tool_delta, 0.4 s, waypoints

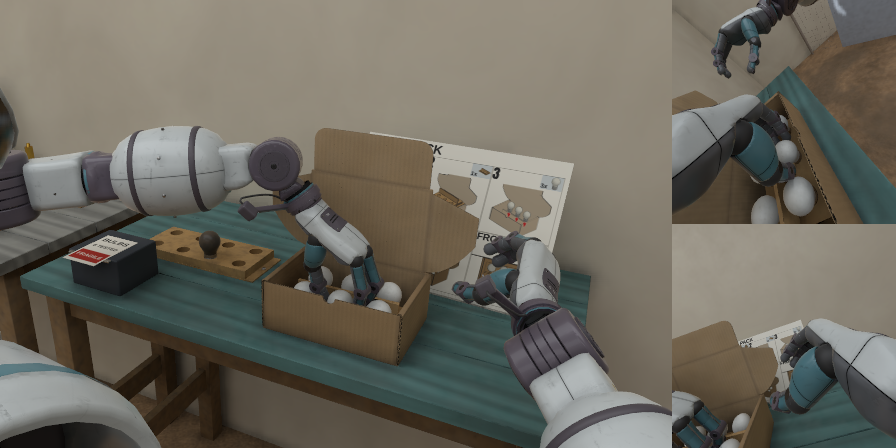R 229 389 782, -39 42 82, 68 -46 56, 60, tips 21 18 153, 30 98 155, 6 98 154. L 25 493 871, 6 99 13, -91 0 41, 38, tips 21 -27 153, 34 -87 155, 9 -85 154. Base. Camera 561, 1 38 92, 100 -3 0

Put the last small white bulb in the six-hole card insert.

R499500500500499500499t500500500i500500500m500500500 L498500469500500500502t500501500i500500499m500499500 B501500500
